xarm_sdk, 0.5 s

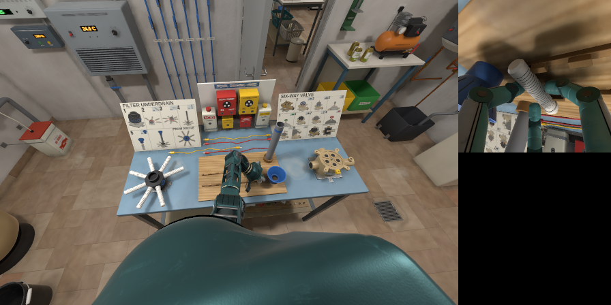R 412 -367 891, 14 -53 -83, 97 25 0, 31, tips 0 -23 153, 22 12 152, -21 12 152. Base. Head -26 55. Camera 95 -32 1711, 52 -25 -82, -44 -90 0
arm.set_servo_cartesian([412.4, -366.8, 891.5, 179.8, 33.4, 104.5])
arm.set_gripper_position(181)
arm.move_thumb(0.0, -23.2, 152.8)
arm.move_index(21.5, 12.4, 152.1)
arm.move_middle(-20.7, 12.0, 152.4)
base.move(0.0, 0.0, 0.0)
head.move(-25.9, 55.0)

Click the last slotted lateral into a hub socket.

arm.set_servo_cartesian([412.1, -371.1, 890.5, 179.7, 33.4, 104.5])
arm.set_gripper_position(0)
arm.move_thumb(0.0, -6.5, 144.2)
arm.move_index(-1.4, -0.9, 139.4)
arm.move_middle(3.6, -2.4, 138.8)
